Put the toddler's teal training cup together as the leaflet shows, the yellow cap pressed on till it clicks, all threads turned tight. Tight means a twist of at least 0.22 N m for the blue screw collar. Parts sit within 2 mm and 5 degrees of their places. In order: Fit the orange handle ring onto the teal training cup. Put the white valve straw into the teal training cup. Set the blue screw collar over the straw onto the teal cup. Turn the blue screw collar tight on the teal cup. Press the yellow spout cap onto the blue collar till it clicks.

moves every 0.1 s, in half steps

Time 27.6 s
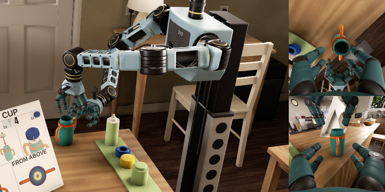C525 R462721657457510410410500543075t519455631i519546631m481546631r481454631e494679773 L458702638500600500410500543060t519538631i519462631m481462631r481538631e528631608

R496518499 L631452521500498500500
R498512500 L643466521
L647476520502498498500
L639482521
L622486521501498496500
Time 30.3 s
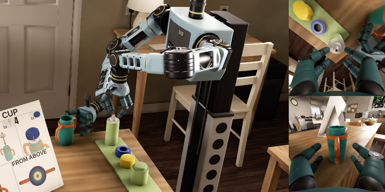C525 R456725645457510410410500543075t519455631i519546631m481546631r481454631e494681761 L499704645500600500409500541028t519523630i519479630m481478630r481522630e546625590

R473504438 L502526502t500488497i500517495m500517495r500483495
R481504455502500502500 L502512502t500502502i500496502m500496502r500504502
R489502474
Lt500506502i500492503m500492503
Lt500502501i500496501
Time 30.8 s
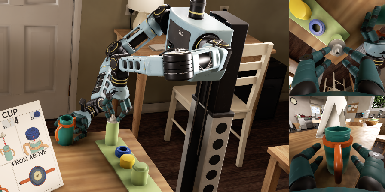C525 R453726637457511410410499543075t519455631i519546631m481546631r481454631e493681751 L499707645499600500409499541031t519524631i519477631m481477631r481523631e546627590

hold
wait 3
Rt500512500i500487500m500487500r500513500 Lt500494500i500505500m500505500r500495500
hold
Rt500512500i500487500m500487500r500513500 Lt500493500i500505500m500505500r500495500
Rt500501500i500497500m500497500r500503500 Lt500500499i500499500m500505500r500495500
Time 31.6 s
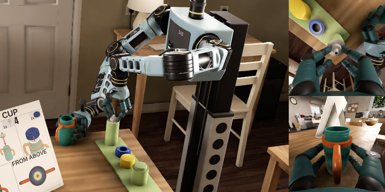C525 R453726637457511410410499543055t519465631i519536631m481536631r481464631e493681750 L499706645499600500409499541023t519518632i519480631m481480631r481520631e546627590

Rt500506499i500489499m500488499r500512499 Lm500505500r500495500
Rt500513497i500479496m500478496r500522496 Lt500495498i500506498m500505498r500496498
Rt500515496i500475494m500474494r500525494 Lt500488497i500516495m500512495r500488495
Rt500514497r500525494 Lt500483494i500524491m500519491r500481491
Lt500484494i500525489m500518491r500482491
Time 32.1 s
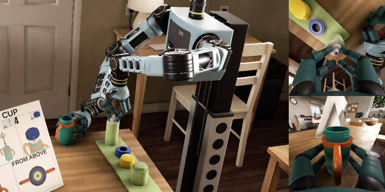C525 R453726637457511410410499543052t519466630i519534631m481535631r481465631e493681750 L499706645499600501409499541018t519515630i519481631m481493627r481507627e546627590

L502496502t500484494i500525489m500512494r500488494
L502482502
L502462502
L500432502
L500404502
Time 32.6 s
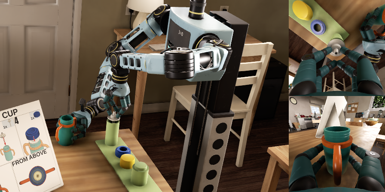C525 R453726637457511410410499543052t519466630i519534631m481535631r481465631e493681750 L499703645499600501409499541017t519515630i519481631m481495627r481506626e547625590

L500382502
L500372502
L488380500i500524490m500510495r500490495
L467396500e490458520
L432418497498502498500
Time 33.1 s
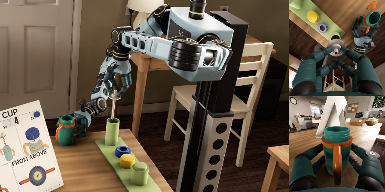C525 R453726637457511410410499543052t519466630i519534631m481535631r481465631e493681750 L497678645499600501409499541017t519515630i519481631m481494627r481506627e550616590

L399438495
L372462493t500486494i500523490m500509495r500491495
L357482490500500500500
L355504488m500509496r500491496
L363522488
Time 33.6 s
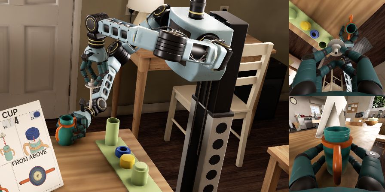C525 R453726637457511410410499543052t519466630i519534631m481535631r481465631e493681750 L472671643501600500409501541017t519515630i519481631m481494627r481506627e536615602

L386542490i500524490
L415562492i500523491
L448586494
L475606497
L491612498t500487495i500522491m500508496r500492496
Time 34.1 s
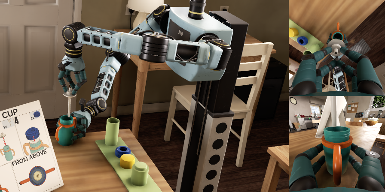C525 R453726637457511410410499543052t519466630i519534631m481535631r481465631e494681750 L455683642501600500409501541017t519515630i519481631m481494627r481506627e526623613

L500608498
L502588500
L504566499
L504540501
hold
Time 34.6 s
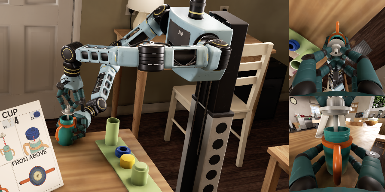C525 R453726637457511410410499543052t519466630i519534631m481535631r481465631e493681751 L455701642500600500409500541018t519515630i519481631m481494627r481506627e525631614

hold
hold
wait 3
L500500500
L498504498
L498508498
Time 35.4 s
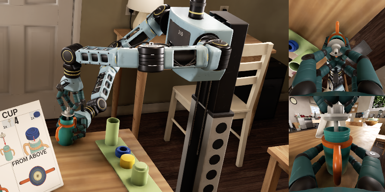C525 R453726637457511410410499543052t519466630i519534631m481535631r481465631e493681750 L455702642500600500409500541018t519515630i519481631m481494627r481506627e525632614

L498512498
L500514498
L500514498
L502514500
L502514502
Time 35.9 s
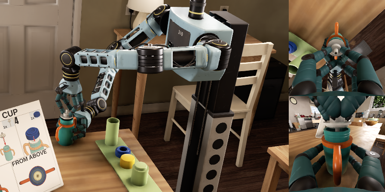C525 R453726637457511410410499543052t519466630i519534631m481535631r481465631e493681750 L454705641500600500409500541018t519515630i519481631m481494627r481506627e524634615

L502514502
hold
L502506500
hold
hold
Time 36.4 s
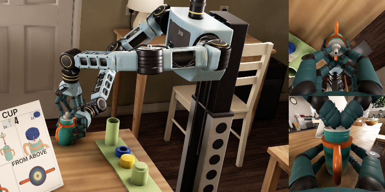C525 R453726637457511410410499543052t519466630i519534631m481535631r481465631e493681750 L454706641500600500409500541018t519515630i519481631m481494627r481506627e524635615

hold
Rt500521495i500465488m500464488r500535488 Lt500494498i500511496m500504498r500496498
Rt500524494i500462486m500461485r500539485 L504496501t500499500i500499500m500501500r500501500
Ri500461486m500460485 L504484501500494500500t500502500i500498500m500498500r500502500
Rr500539485 L506470499500488500500t500504500i500496500m500496500r500504500
L515450491500478500500t500511500i500491500m500486502r500513502e509470484
L528440478500468500500t500522500i500479499m500473503r500527503e518458468
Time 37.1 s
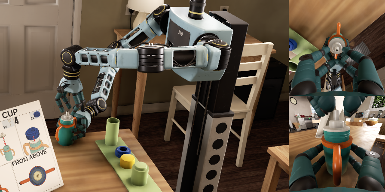C525 R453726637457511410410499543051t519466630i519534631m481534631r481466631e493681750 L455702641500600500406500534034t519523631i519473631m481486628r481515628e525632614

L555442460500462500500i500485500m500474503r500525503
L581454447500458500500m500481502r500518502
L605474443500458500500r500510501
L619496444502456498500m500495500
L627520450502456498500
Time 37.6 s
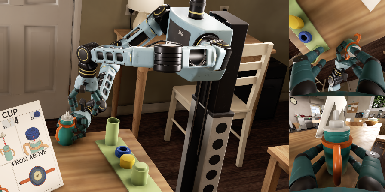C525 R453726637457511410410499543051t519466630i519534631m481534631r481466631e493681750 L472695630499600500400499506062t519539631i519461631m481462631r481538631e537624598

L628538458502456498500
L626554467500458498500m500499500
L623562472500458498500
L616570479500458498500
L609574485502456498500
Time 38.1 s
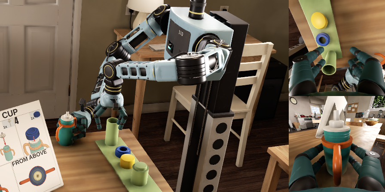C525 R453726637457511410410499543051t519466630i519534631m481534631r481466631e493681750 L496707623499600499403499476062t519539631i519461631m481461631r481539631e556626584

L594572490502458498500
L578564495502458498500e543520481
L556552497500466498500
L539540500500474498500
L523526502
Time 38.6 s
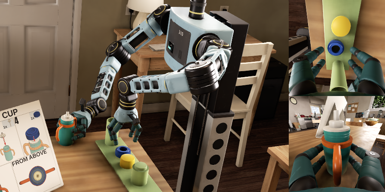C525 R453726637457511410410499543051t519466630i519534631m481534631r481466631e493681750 L509718622500600500412500453062t519539631i519461631m481461631r481539631e564631580

L511512502500492500500
hold
hold
hold
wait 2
L500512502
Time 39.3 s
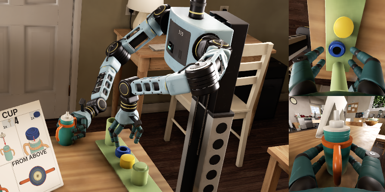C525 R453726637457511410410499543051t519466630i519534631m481534631r481466631e493681750 L510719622500600500413500451062t519539631i519461631m481461631r481539631e565632580

L499528504
L499546504
L501556504
L501554504
L500544502
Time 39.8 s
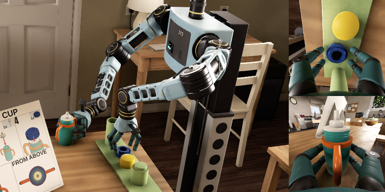C525 R453726637457511410410499543051t519466630i519534631m481534631r481466631e493681750 L510729622500600500413500451062t519539631i519461631m481461631r481539631e562635581

L500526502
hold
hold
hold
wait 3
Lt500488500i500512500m500512500r500488500
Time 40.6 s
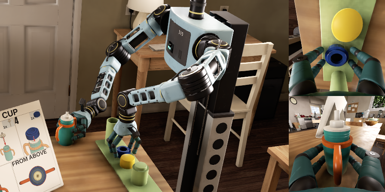C525 R453726637457511410410499543051t519466630i519534631m481534631r481466631e493681750 L509731622500600500413500451061t519538631i519461631m481462631r481538631e561637582

hold
Lt500488500i500512500m500512500r500488500
Lt500499500i500503499m500503499r500497499
Lt499496499i500509498m500509498r500491498
Lt499492498i500516496m500516496r500485496
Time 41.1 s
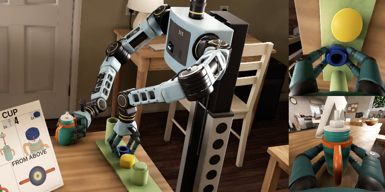C525 R453726637457511410410499543051t519466630i519534631m481534631r481466631e493681750 L509731622500600500413500451045t519530631i519469631m481469631r481531631e561637582

Lt500490498i500516496m500516496r500483496
Lr500484496
Lt500491498
L502496502
L500484502500494500500
L498466500502488502500
L486440501505476503500
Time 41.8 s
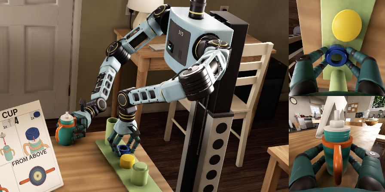C525 R453726637457511410410499543051t519466630i519534631m481534631r481466631e493681750 L509730622500600500414500449043t519529631i519470631m481470631r481530631e562636581

L471416496507468503500e515468495
L446406484509462504500e504466499
L422406477509460504500
L400416481509458504500
L385424494509456504500
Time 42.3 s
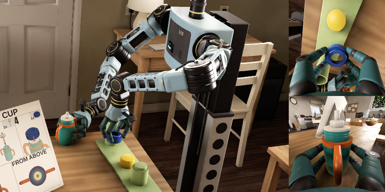C525 R453726637457511410410499543051t519466630i519534631m481534631r481466631e494681750 L498713619496600505430501429043t519529631i519470631m481470631r481530631e562630581

L377432516507456507500
L376436533508456509500
L377440547506458509500
L379444557506458509500
L382450562506458511500e414486568
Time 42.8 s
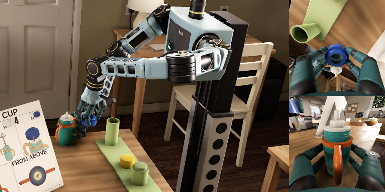C525 R453726637457511410410499543051t519466630i519534631m481534631r481466631e494681750 L472700624490599509454503411043t519529631i519470631m481470631r481530631e546627590

L388458563506456511500
L403472558504456511500
L422486550502458512500
L448504535502466510500
L470516522502474508500
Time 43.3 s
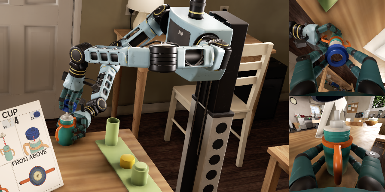C525 R453726637457511410410499543051t519466630i519534631m481534631r481466631e494681750 L453695635482598508481504402043t519529631i519470631m481470631r481530631e533626602

L486518511501484506500
hold
hold
hold
hold
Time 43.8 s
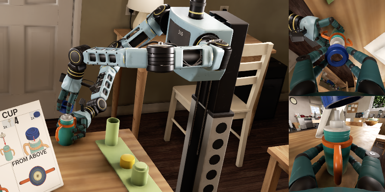C525 R453726637457511410410499543051t519466630i519534631m481534631r481466631e494681750 L451697637479597507488505401043t519529631i519470631m481470631r481530631e532627603

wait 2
L512504500
L520514498
L524528497
L522538498
L514538499
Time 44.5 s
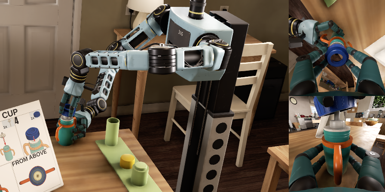C525 R453726637457511410410499543051t519466630i519534631m481534631r481466631e494681750 L453700636479597507488504401043t519529631i519470631m481470631r481530631e533628601

L508532498
L504522499
L502512502
L496504503
L489500506500500498500
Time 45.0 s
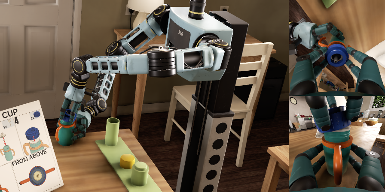C525 R453726637457511410410499543051t519466630i519534631m481534631r481466631e494681750 L454706636479597507488505401043t519529631i519470631m481470631r481530631e533630601

L487502507496500489500
L487504507491500475500
L491506504488500468500
L493508505488500468500
L499508504491500477500
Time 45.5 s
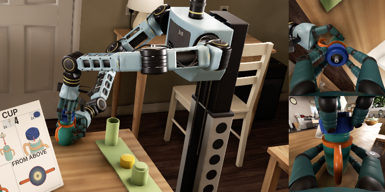C525 R452726637457511410410500543051t519467630i519534631m481534631r481466631e493681750 L452707636494600502489501401043t519529631i519470631m481470631r481530631e526633611

L504506501495500487500
Rt500523495i500461485 L506504499
hold
hold
hold
hold
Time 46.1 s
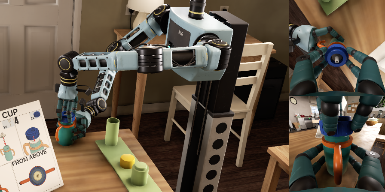C525 R453726637457511410410499543051t519467630i519534631m481534631r481466631e494681750 L453707637500600500489500401043t519529631i519470631m481470631r481529631e524634615

L502502500500514500500
L502502500500532500500
L502502500500556500500
L502502500500580500500
L502502500500602500500
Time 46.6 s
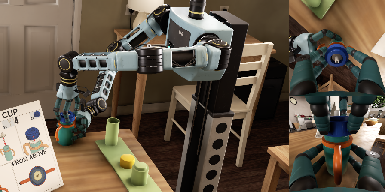C525 R453726637457511410410499543051t519467630i519534631m481534631r481466631e494681750 L453708637500600500458500409043t519529631i519470631m481470631r481529631e524634615

L504502499500620500500
L504502499500630500500
L504502499500636500500
L502502500500638500500
L502502500500638500500
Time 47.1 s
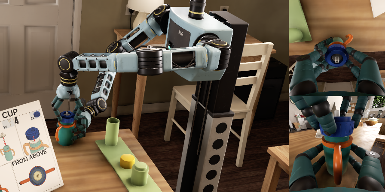C525 R453726637457511410410499543051t519466630i519534631m481534631r481466631e494681750 L453708637500600500405500468043t519529631i519470631m481470631r481529631e524636615

L504502499500638500500
L504502499500638500500
L504502499500638500500
L502502500500638500500
L502502500500638500500
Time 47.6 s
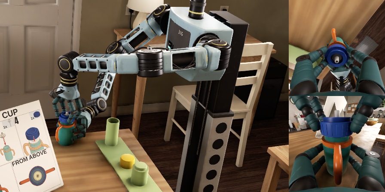C525 R453726637457511411410499543051t519466630i519534631m481534631r481466631e494681750 L452708637500600500425500566043t519529631i519470631m481470631r481529631e525637615

L504502499500638500500
L504502499500638500500
L504502499500638500500
L502502500500638500500
L502502500500638500500
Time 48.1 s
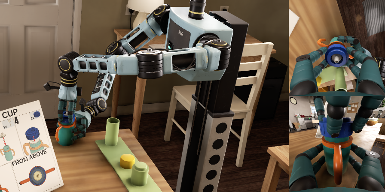C525 R453726637457511410410499543051t519467630i519534631m481534631r481466631e494681750 L453708637500600500510500600043t519529631i519470631m481470631r481529631e525638614

L502502500500638500500
L502502500498636500500
L502502500498622500500
L502502500500604500500
L502502500500570500500
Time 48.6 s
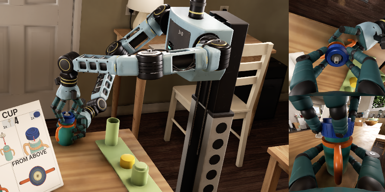C525 R453726637457511410410499543051t519467630i519534631m481534631r481466631e494681750 L453708637500600500581500559043t519529631i519470631m481470631r481530631e525638615

hold
hold
hold
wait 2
L504500499t500495499i500507499m500507499r500492499
L504500499500498500500t499500500i500499500m500499500r500499500
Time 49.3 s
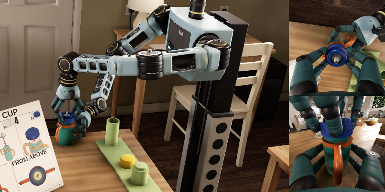C525 R453726637457511410410499543051t519467630i519534631m481534631r481466631e494681750 L453708637500600500587500550044t519529630i519470631m481470631r481530631e525639615

L502500500500484500500t500502500i500498500m500498500r500502500
L502500500500464500500t500504500i500496500m500496500r500504500e495494507
L502500500500428500500t500505500i500495500m500495500r500505500
L502498500500396500500t500505500i500495500r500505500
L502498502500372500500i500498500r500503500
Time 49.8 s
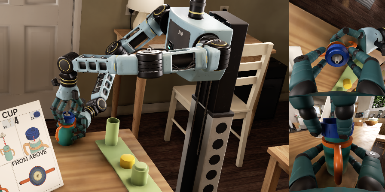C525 R453726637457511410410499543051t519467630i519534631m481534631r481466631e494681750 L453708637500600500566500575054t519535631i519465631m481465631r481535631e525637615

L504498501498362500500t500501500
L504498501498358500500
L502498502498356500500
L502498500500356502500
L502498502500354502500
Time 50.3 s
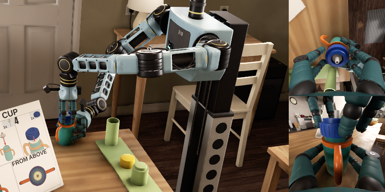C525 R453726637457511410410499543051t519467630i519534631m481534631r481466631e494681750 L452708637500600500475500597056t519536631i519464631m481464631r481536631e524637615

L504498501500356500500
L504500501500356500500
L502500502500356500500
L502498502500356500500
L502498502500356500500
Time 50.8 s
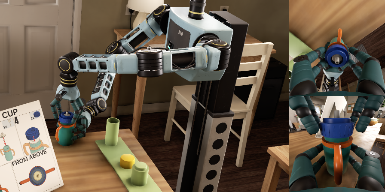C525 R453726637457511410410499543051t519467630i519534631m481534631r481466631e494681750 L453708637500600500405500530056t519536631i519464631m481464631r481536631e525637615

L502498500500356500500
L502498500500354500500e497492507
L502498500500354500500
L502498502500356500500
L504498501500356500500
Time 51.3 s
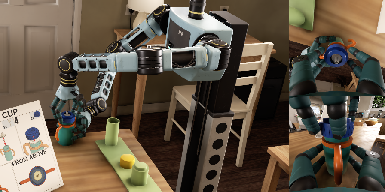C525 R453726637457511410410499543051t519467630i519534631m481534631r481466631e494681750 L452708637500600500431500428056t519536631i519464631m481464631r481536631e524635615

L504500501500356500500
L504498499500358500500
L502498502500374500500
L502498502500394500500
L502498502500430500500
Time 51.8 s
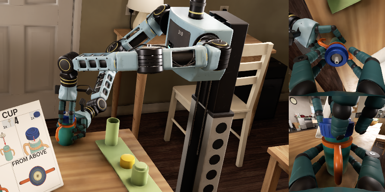C525 R453726637457511410410499543051t519467630i519534631m481534631r481466631e494681750 L453708637500600500512500401056t519536631i519464631m481464631r481536631e524634615

hold
hold
hold
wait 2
L504500499t500495500i500505500m500505500r500495500
hold
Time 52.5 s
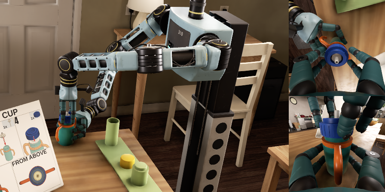C525 R453726637457511410410499543051t519467630i519534631m481534631r481466631e494681750 L453708637500600500522500402054t519535631i519465631m481465631r481535631e524634615

L502500500500502500500t500495500i500505500m500505500r500495500
L502500502500506500500t500495500i500501500m500505500r500495500
L502500502500520500500t500500501i500501500m500501500r500499500
L502500500500538500500t500496500i500508499m500507499r500493499
L504500499500572500500t500492498i500515497m500513497r500487497
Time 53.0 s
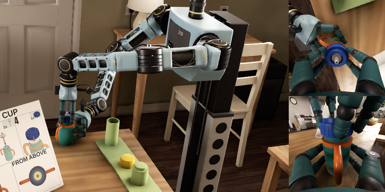C525 R453726637457511410410499543051t519467630i519534631m481534631r481466631e494681750 L453708637500600500516500401048t519531631i519467631m481468631r481531631e524634616

L504500499500606500500t500489497i500518496m500517496r500483496
L504500499500628500500
L502498500500640500500
L502498502500642500500i500517496
L504500501500644500500
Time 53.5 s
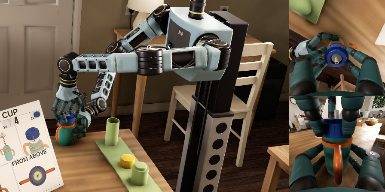C525 R453726637457511410410499543051t519466631i519534631m481534631r481466631e494681750 L452709637500600500435501424044t519529630i519469631m481470630r481529631e524636615

L504500501500644502500
L504500499500644502500
L504498499500644502500
L502500500498644500500
L502500500498646500500
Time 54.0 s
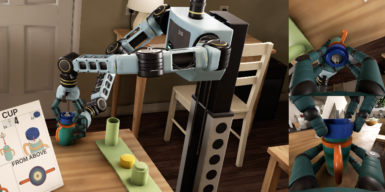C525 R453726637457511410410499543051t519466631i519534631m481534631r481466631e494681750 L453709637500600500401500514044t519529630i519469631m481470630r481529631e525637615

L502500500498646500500
L504500499500644500500
L504500499500644500500
L502500500500644500500
L502500500500644500500
